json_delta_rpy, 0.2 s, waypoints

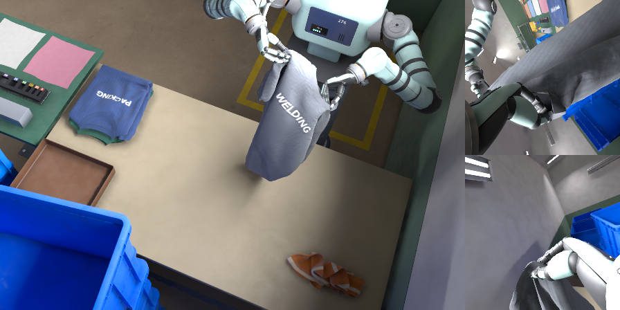R 520 -59 1621, -2 95 -31, 100 3 1, 0, tips 12 30 106, 17 42 106, 2 41 107. L 515 102 1461, 93 10 -34, -11 99 0, 0, tips 11 -34 104, 18 -37 104, 7 -41 105. Base. Camera 1418 100 2671, -45 -15 -88, -39 92 5

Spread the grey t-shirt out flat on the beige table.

{"right": {"position": {"x": -0.2, "y": 0.1, "z": 0.3}, "thumb": {"thumb_x": 4.3, "thumb_y": 36.4, "thumb_z": -17.8}, "index": {"index_x": -2.4, "index_y": -21.6, "index_z": -11.2}, "middle": {"middle_x": 2.8, "middle_y": -13.5, "middle_z": -7.9}}, "left": {"position": {"x": -0.5, "y": -7.5, "z": -5.8}, "rotation": {"roll": -0.1, "pitch": 1.2, "yaw": -0.5}, "thumb": {"thumb_x": 5.9, "thumb_y": -28.5, "thumb_z": -15.1}, "index": {"index_x": -2.8, "index_y": 15.6, "index_z": -9.7}, "middle": {"middle_x": -3.1, "middle_y": 9.7, "middle_z": -5.6}}, "base": {"forward": 0.1, "left": 0.2, "turn_left": 0.0}}
